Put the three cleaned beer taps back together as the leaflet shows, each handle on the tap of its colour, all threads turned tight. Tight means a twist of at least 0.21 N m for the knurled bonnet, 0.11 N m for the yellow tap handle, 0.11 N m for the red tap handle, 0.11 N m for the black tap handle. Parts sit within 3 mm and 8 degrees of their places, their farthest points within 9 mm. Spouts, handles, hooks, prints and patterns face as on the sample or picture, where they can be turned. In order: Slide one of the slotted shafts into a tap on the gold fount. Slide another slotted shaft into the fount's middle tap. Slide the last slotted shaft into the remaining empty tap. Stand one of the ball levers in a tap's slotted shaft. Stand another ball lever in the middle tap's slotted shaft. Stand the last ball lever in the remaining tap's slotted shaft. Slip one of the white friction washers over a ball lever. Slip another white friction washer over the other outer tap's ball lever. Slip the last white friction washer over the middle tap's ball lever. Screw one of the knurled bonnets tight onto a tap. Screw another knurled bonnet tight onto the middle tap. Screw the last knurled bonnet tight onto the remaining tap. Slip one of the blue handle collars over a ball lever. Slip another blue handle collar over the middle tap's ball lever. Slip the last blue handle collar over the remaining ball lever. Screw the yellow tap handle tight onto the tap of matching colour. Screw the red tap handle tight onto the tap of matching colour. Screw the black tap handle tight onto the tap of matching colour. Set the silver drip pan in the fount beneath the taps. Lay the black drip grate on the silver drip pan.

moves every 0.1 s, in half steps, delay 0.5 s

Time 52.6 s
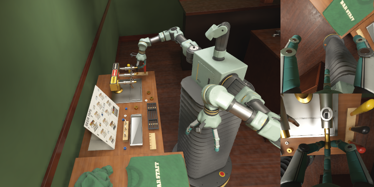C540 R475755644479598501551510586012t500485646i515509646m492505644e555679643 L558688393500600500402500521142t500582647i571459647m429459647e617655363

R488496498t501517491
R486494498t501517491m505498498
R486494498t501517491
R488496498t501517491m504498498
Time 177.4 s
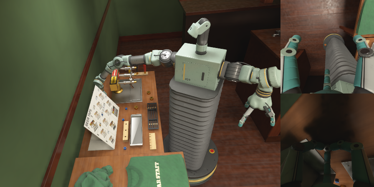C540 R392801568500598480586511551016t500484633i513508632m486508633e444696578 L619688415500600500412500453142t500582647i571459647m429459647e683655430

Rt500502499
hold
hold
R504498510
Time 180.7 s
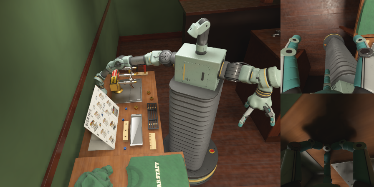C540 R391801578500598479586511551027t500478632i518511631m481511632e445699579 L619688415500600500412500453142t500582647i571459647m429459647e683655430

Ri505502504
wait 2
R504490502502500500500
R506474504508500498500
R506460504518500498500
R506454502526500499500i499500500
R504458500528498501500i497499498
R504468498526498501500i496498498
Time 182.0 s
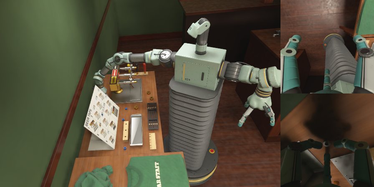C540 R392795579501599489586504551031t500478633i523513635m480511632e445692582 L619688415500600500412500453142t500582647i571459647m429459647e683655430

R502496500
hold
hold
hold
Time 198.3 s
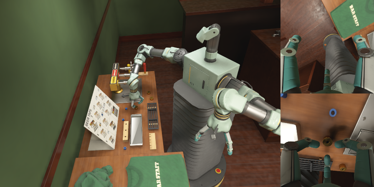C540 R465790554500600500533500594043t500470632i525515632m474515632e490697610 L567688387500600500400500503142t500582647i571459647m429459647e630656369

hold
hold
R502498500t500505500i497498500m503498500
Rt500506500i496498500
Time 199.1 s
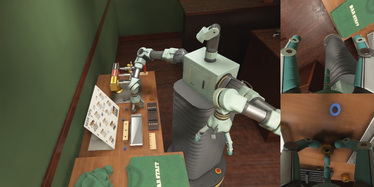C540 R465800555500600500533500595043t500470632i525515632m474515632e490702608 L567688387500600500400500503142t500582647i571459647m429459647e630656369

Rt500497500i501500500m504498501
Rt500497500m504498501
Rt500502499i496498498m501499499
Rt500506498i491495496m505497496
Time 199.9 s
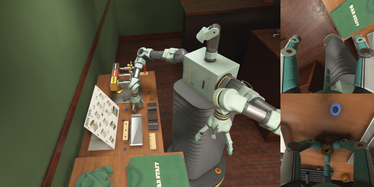C540 R465800554500600500533500595031t500475633i521512633m481511633e490702608 L567688387500600500400500503142t500582647i571459647m429459647e630656369

hold
hold
hold
R502478500500496500500
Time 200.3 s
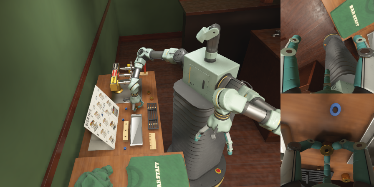C540 R465800554500600500533500595028t500477632i519512632m482510632e490702608 L567688387500600500400500503142t500582647i571459647m429459647e630656369

R504456500500492500500
R506426500500480500500
R512406500500470500500
R516388502500460500500t500506497i492494495m506497497
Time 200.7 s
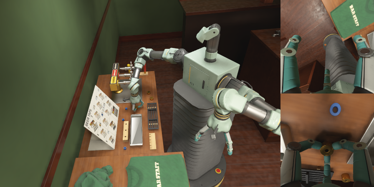C540 R465800554500600500533500595028t500477632i519512632m482510631e490702608 L567688387500600500400500503142t500582647i571459647m429459647e630656369

R518378508500454500500t500507497i491493494m507497496
R516374516500450500500t500507496i490493493m508496495
R513374526500450500500
R507378536500450498500m508496496
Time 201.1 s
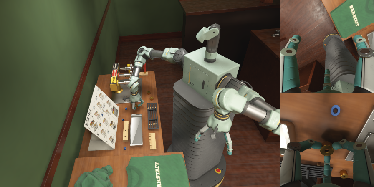C540 R465795554500600500529500596028t500477632i519512632m482510631e490699609 L567688387500600500400500503142t500582647i571459647m429459647e630656369

R501380544500450498500
R493384554500450498500
R490388562500450500500
R484394570500450500500
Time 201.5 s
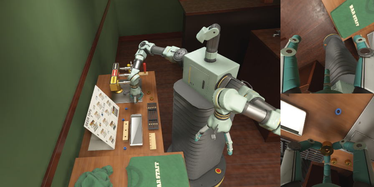C540 R467776555500600500505500600027t500477632i518512632m482510631e494690615 L567688387500600500400500503142t500582647i571459647m429459647e630656369

R478400577500450500500
R474406583500450500500
R470412585500450500500
R470426581500454500500
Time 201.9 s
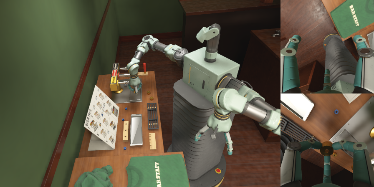C540 R467755563500600500474500596027t500477632i518512632m482510631e504680623 L567688387500600500400500503142t500582647i571459647m429459647e630656369

R472442573500460500500e518494510
R478464559502468500500
R483480542502476500500
R491490526
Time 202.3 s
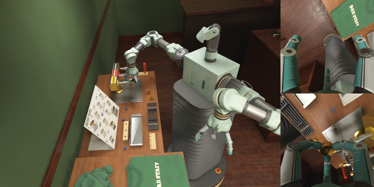C540 R464740574500600500451500587027t500477632i518512632m482510631e510676627 L567688387500600500400500503142t500582647i571459647m429459647e630656369

hold
hold
hold
hold
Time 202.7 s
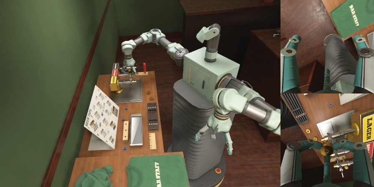C540 R459730586500600499432501574027t500477632i518512632m482510631e514674630 L567688387500600500400500503142t500582647i571459647m429459647e630656369

hold
R502498500
hold
hold
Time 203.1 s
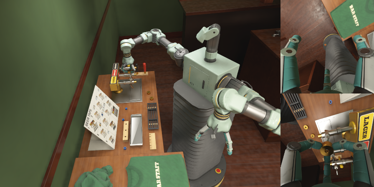C540 R457730589500600500428500569027t500477632i518512632m482510631e515674630 L567688387500600500400500503142t500582647i571459647m429459647e630656369

hold
R502514502
R502530504t500508496i491492494m508497496
R502538504
R502536504
R502530502
R502528502
R504530500
R504538500
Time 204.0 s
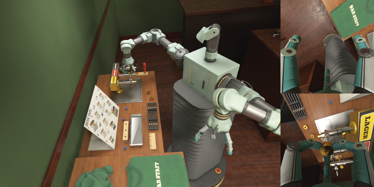C540 R457732589500600500428500569027t500477632i518512632m482510631e515674630 L567688387500600500400500503142t500582647i571459647m429459647e630656369

R504542500
R502542500500500502500
R502534500
R502526500
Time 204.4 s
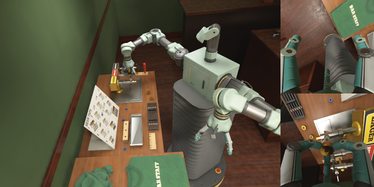C540 R457738590500600500428500569027t500477632i518512632m482510631e515674630 L567688387500600500400500503142t500582647i571459647m429459647e630656369

R504518500
R504514500
hold
hold
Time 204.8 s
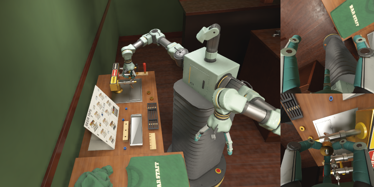C540 R457745590500600500428500569027t500477632i518512632m482510631e514675630 L567688387500600500400500503142t500582647i571459647m429459647e630656369

R502500500
hold
hold
R502500500500532500500t500510494i487490491m510495495
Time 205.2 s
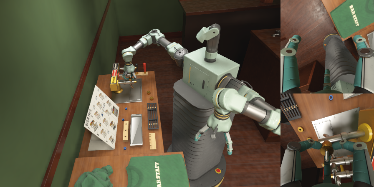C540 R457749590500600500428500569027t500477632i518512632m482510631e514675629 L567688387500600500400500503142t500582647i571459647m429459647e630656369

R502500502500566500500m511495495
R502500502500604500500
R502500502500626500500m511495494
R504500502500640502500e500508502
R504500502500646502500
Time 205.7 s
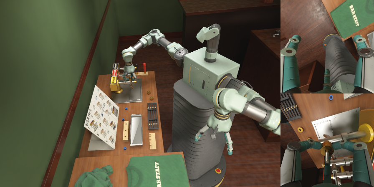C540 R457749590500600500428500570027t500477631i519512632m483511631e514675629 L567688387500600500400500503142t500582647i571459647m429459647e630656369

R504500502500648502500
R504500502500648500500
R504500502500648500500
R504500502500648500500e496508500
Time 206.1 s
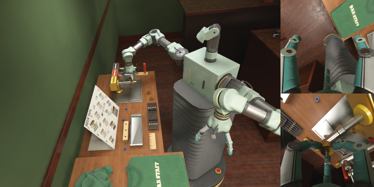C540 R457749590500600500475500597027t500477631i519511632m483511632e514675629 L567688387500600500400500503142t500582647i571459647m429459647e630656369

R504500502500648500500
R504500502500648500500
R504500502500648500500
R504500502500648500500
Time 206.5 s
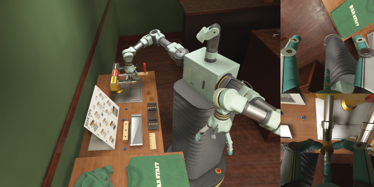C540 R458749589499600500554500584027t500477631i519511632m483511632e514676630 L567689387500600500400500503142t500582647i571459647m429459647e630656369

R504500502500648500500e496510500
R504500502500648500500
R504500502500648500500
R504500502500648500500
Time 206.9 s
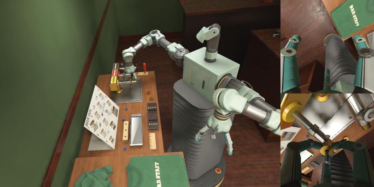C540 R458749589500600500598500518027t500477631i519511632m483510632e514677630 L567689387500600500400500503142t500582647i571459647m429459647e630656369

R504500502500648500500
R504500502500648500500
R504500502498648500500
R504500502498646500500e498510498 Le496500498
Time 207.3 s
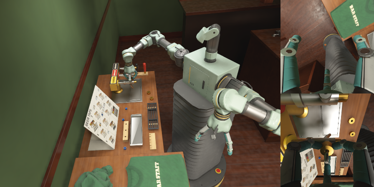C540 R457749589499600500581501441027t500477631i518511632m483510632e514678630 L567689387500600500400500503142t500582647i571459647m429459647e630656369

R506500500498634500500
R506500500500616500500
R506500500500580500500
hold
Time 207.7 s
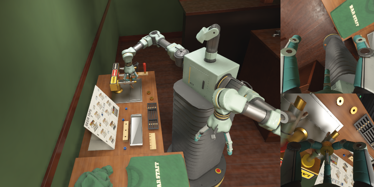C540 R457749589500600500512501401027t500477631i518511632m483510632e514678630 L567688387500600500400500503142t500582647i571459647m429459647e630656369

hold
hold
hold
hold
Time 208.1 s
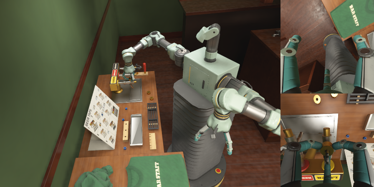C540 R457750589499600500444500417027t500477631i518512632m483511632e514679630 L567688387500600500400500503142t500582647i571459647m429459647e629656368

R502496500500500500500
hold
hold
hold
